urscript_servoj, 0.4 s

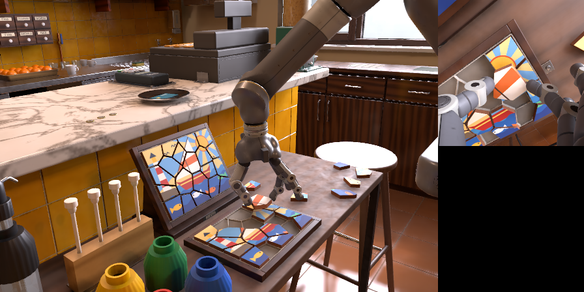R joints -56 38 -27 104 5 55 130, 492 292 64, -4 -7 -100, -58 -81 8, 47, tips 0 -37 175, 30 95 176, 0 34 178, -30 96 176. Torso joints 708. Base. Camera -15 1039 517, 62 -71 -33, -76 -65 -3
servoj([-0.9776, 0.6567, -0.4707, 1.8175, 0.0871, 0.9656, 2.2727])
rq_move(175)
set_thumb([0.000, -0.037, 0.175])
set_index([0.030, 0.095, 0.176])
set_middle([0.000, 0.034, 0.178])
set_ring([-0.030, 0.096, 0.176])
set_torso([0.708])
set_base([0.000, 0.000, 0.0000])

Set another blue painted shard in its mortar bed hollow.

servoj([-1.0763, 0.7166, -0.4837, 1.7374, 0.1247, 1.0225, 2.4618])
rq_move(200)
set_thumb([0.000, -0.032, 0.174])
set_middle([0.000, 0.025, 0.176])
set_ring([-0.030, 0.095, 0.177])
set_base([0.000, 0.000, 0.0001])
